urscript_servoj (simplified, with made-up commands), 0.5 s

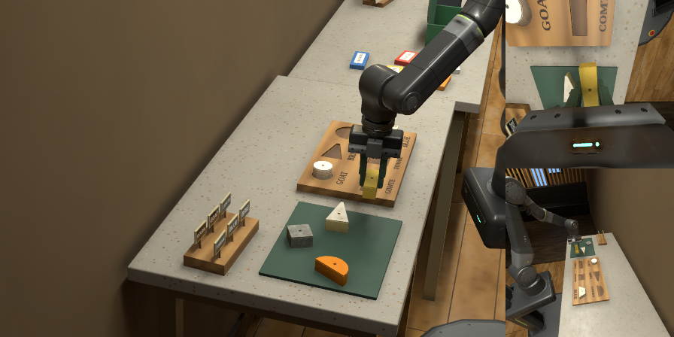R joints -29 28 100 1 52 -48, 452 145 99, 0 1 -100, -97 23 0, 28. Torso joints 449. Base. Camera 757 1748 991, -2 -88 -48, -100 1 3
servoj([-0.5066, 0.4873, 1.7387, 0.0090, 0.9119, -0.8327])
rq_move(191)
set_torso([0.449])
set_base([0.000, 0.000, 0.0000])

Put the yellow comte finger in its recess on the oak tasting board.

servoj([-0.2683, 0.4433, 1.8654, -0.0024, 0.8377, -0.9857])
rq_move(195)
